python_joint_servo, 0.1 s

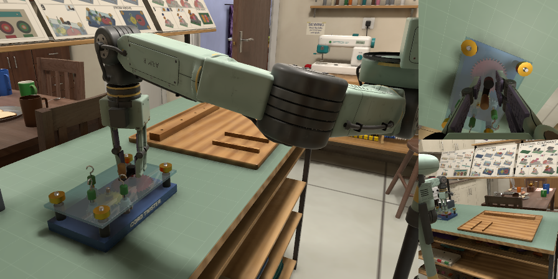R joints -77 101 82 92 78 97 53, 689 273 82, 0 -1 -100, -93 -37 0, 30. Torso joints 604. Base. Camera 249 752 384, 43 -83 -36, -88 -47 0
arm.servo_j([-1.352, 1.760, 1.433, 1.599, 1.370, 1.698, 0.922])
arm.gripper.move(0.030)
torso.move(0.604)
base.move(0.000, 0.000, 0.000)

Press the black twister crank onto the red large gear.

arm.servo_j([-1.354, 1.769, 1.424, 1.596, 1.360, 1.707, 0.922])
